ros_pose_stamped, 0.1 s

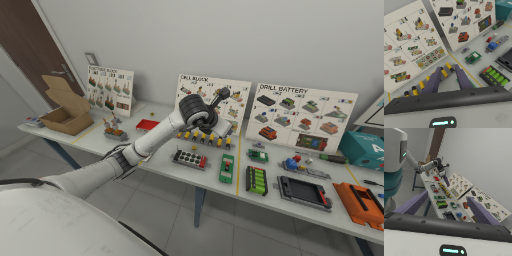R 309 -356 339, 44 87 -21, 89 -38 26, 128. L 570 104 172, 70 -21 -68, -34 -94 -7, 44. Base. Head 27 40. Camera 146 39 516, 68 35 -64, 46 -89 0
right_pose: {position: {x: 0.3093, y: -0.3560, z: 0.3392}, orientation: {x: -0.601, y: -0.495, z: -0.573, w: 0.254}}
right_gripper: {position: 0.1280}
left_pose: {position: {x: 0.5696, y: 0.1045, z: 0.1721}, orientation: {x: 0.900, y: -0.172, z: 0.398, w: 0.038}}
left_gripper: {position: 0.0444}
base: {forward: 0.0000, left: 0.0000, turn_left: 0.000}
head: {pan: 0.473, tilt: 0.696}

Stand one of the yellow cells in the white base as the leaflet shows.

right_pose: {position: {x: 0.3092, y: -0.3560, z: 0.3390}, orientation: {x: -0.601, y: -0.495, z: -0.574, w: 0.255}}
left_pose: {position: {x: 0.5922, y: 0.0879, z: 0.1476}, orientation: {x: 0.939, y: -0.034, z: 0.343, w: -0.003}}
left_gripper: {position: 0.0389}
head: {pan: 0.471, tilt: 0.697}
